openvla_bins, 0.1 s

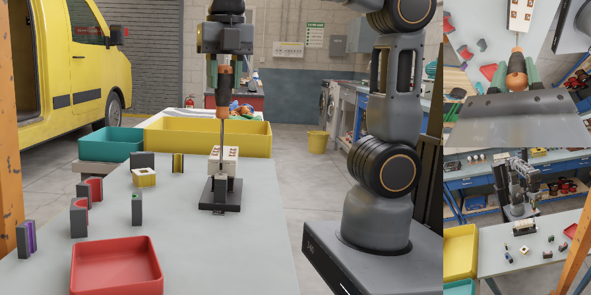R 3 -123 733, -3 97 22, 97 -2 25, 31. Base. Camera 298, 4 -97 -22

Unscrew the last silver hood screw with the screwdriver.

128 128 128 127 157 135 0 128 128 128
